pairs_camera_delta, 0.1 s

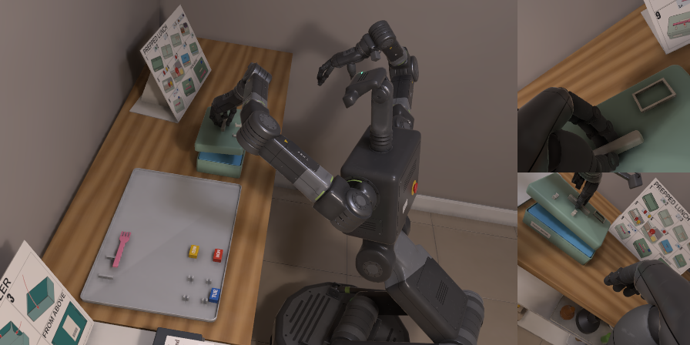R 265 -296 2089, -12 77 63, -99 -16 1, 96, tips 15 -12 123, 21 106 124, 4 106 125, -13 107 122, -28 104 102. L -116 -169 2078, -5 74 68, 100 6 0, 7, tips 15 -35 125, 24 -57 126, 7 -58 125, -10 -42 56, -22 -42 51. Base. Camera 1321, 12 -77 -62

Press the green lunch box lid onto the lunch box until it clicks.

R: position x=+0 y=+0 z=+1 rotation rx=-0.1 ry=+0.0 rz=+0.0 thumb thumb_x=+0 thumb_y=+0 thumb_z=+0 | L: position x=+4 y=+0 z=+23 rotation rx=-0.3 ry=+3.4 rz=+2.2 grip=-7 thumb thumb_x=+2 thumb_y=-13 thumb_z=-4 index index_x=-2 index_y=+7 index_z=-2 middle middle_x=-1 middle_y=+6 middle_z=-3 ring ring_x=+0 ring_y=+0 ring_z=+0 little little_x=+1 little_y=+1 little_z=+1 | base forward=+0 left=+0 turn_left=+0.0
